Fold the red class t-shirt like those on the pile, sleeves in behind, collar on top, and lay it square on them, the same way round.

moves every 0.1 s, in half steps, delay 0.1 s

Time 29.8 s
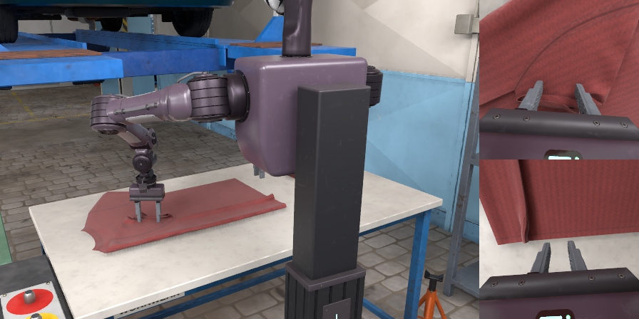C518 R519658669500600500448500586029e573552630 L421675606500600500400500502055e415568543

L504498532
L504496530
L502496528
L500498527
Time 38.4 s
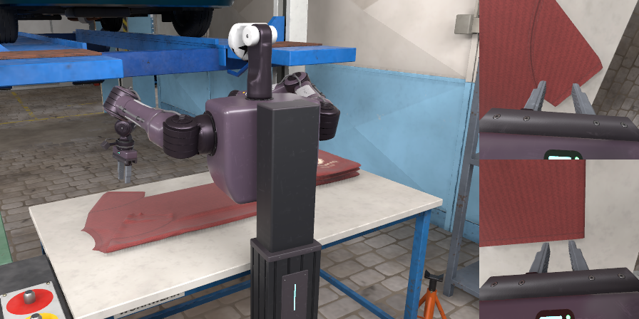C518 R497660705500600500448500586035e554568661 L385660665488599496438496579044e409570597

R498506506 L483508507494528513500
R497506508 L485506507494530513500
R497508508 L484506506495530511500
R497506505 L484506506495528511500
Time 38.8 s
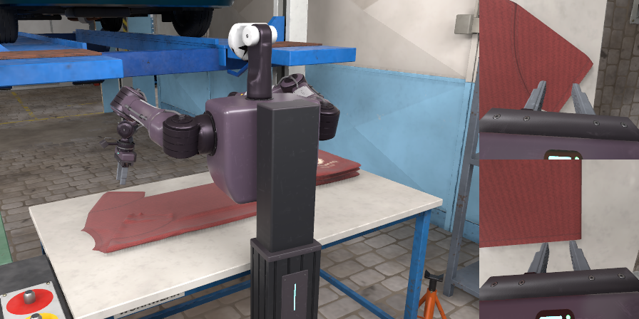C518 R496662707500600499448500586035e551570661 L381662667479598495458495591044e413571600

R495506507502500501503 L483506507496528512500
R497508508 L484506508496528512500e512522514
R498508506500500500504 L484506508495528511500e512528514
R497506505 L485508507495528511500e512524514
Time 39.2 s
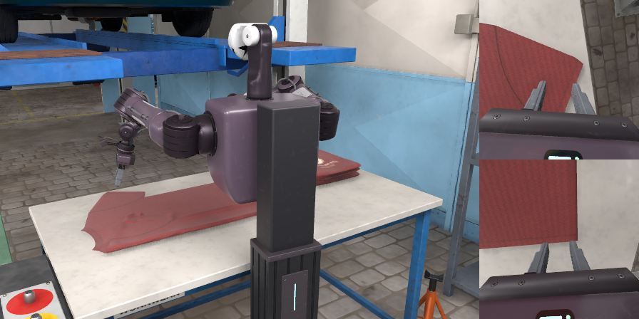C518 R495664709499600500448500586039e549571661 L377664670470595497479496598044e415574602

R498504506 L485506507495528511500e511524513
R499504504 L489504505496524509500e507520507
R499504502 L492504501497518508500e505520506
R500502500 L492502501498514506500
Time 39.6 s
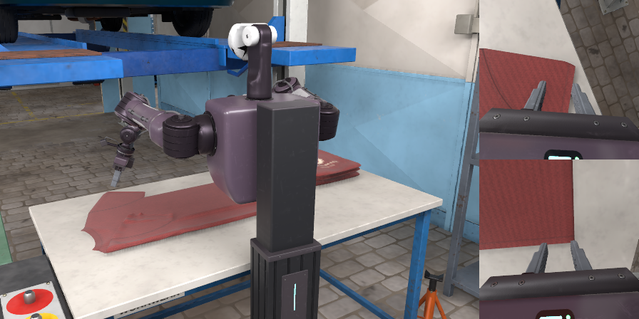C518 R494665710500600500448500586039e546573660 L374666672463593500497499600044e415577602

R500500500 L494500501498508503500
L500500497499504502500
R503500500
hold
